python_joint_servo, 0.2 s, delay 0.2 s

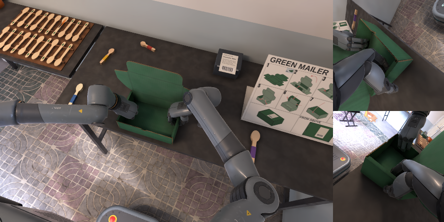R joints 57 45 -60 82 100 -67 -57, 600 -106 812, -5 -7 -100, -9 99 -7, 3, tips 16 37 122, 24 56 122, 6 56 124, -13 54 120. L joints 52 59 -71 115 54 -52 -29, 578 117 824, 43 30 -85, -2 95 33, 25, tips 17 -7 124, 24 -49 119, 6 -48 118, -12 -30 90. Torso joints 629. Base. Camera 209 -184 1659, 45 15 -88, 32 -95 0
right.servo_j([0.987, 0.793, -1.040, 1.428, 1.751, -1.173, -1.003])
right.gripper.move(0.003)
right.move_thumb(0.016, 0.037, 0.122)
right.move_index(0.024, 0.056, 0.122)
right.move_middle(0.006, 0.056, 0.124)
right.move_ring(-0.013, 0.054, 0.120)
left.servo_j([0.906, 1.038, -1.238, 2.001, 0.935, -0.906, -0.499])
left.gripper.move(0.025)
left.move_thumb(0.017, -0.007, 0.124)
left.move_index(0.024, -0.049, 0.119)
left.move_middle(0.006, -0.048, 0.118)
left.move_ring(-0.012, -0.030, 0.090)
torso.move(0.629)
base.move(0.000, 0.000, 0.000)

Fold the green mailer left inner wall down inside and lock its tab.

right.servo_j([0.988, 0.786, -1.043, 1.409, 1.752, -1.178, -1.012])
right.gripper.move(0.000)
right.move_thumb(0.021, 0.066, 0.109)
right.move_index(0.023, 0.036, 0.112)
right.move_middle(0.006, 0.051, 0.121)
right.move_ring(-0.013, 0.049, 0.118)
left.servo_j([0.894, 1.026, -1.255, 1.967, 0.941, -0.895, -0.518])
left.gripper.move(0.022)
left.move_thumb(0.017, -0.006, 0.124)
left.move_index(0.024, -0.045, 0.118)
left.move_middle(0.006, -0.045, 0.117)
left.move_ring(-0.013, -0.039, 0.101)
torso.move(0.628)
